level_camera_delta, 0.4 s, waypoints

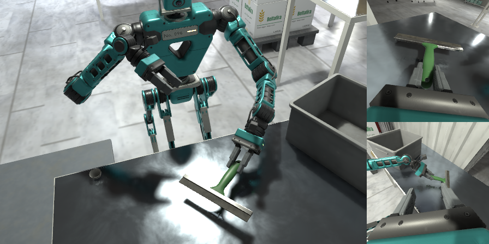R -68 575 808, 73 52 -45, -35 -28 -89, 65. L 125 796 644, -52 50 -69, -79 1 61, 28. Camera 1671, -4 67 74, 100 6 0

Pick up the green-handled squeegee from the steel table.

R513514492494494506500 L491441548486531465490
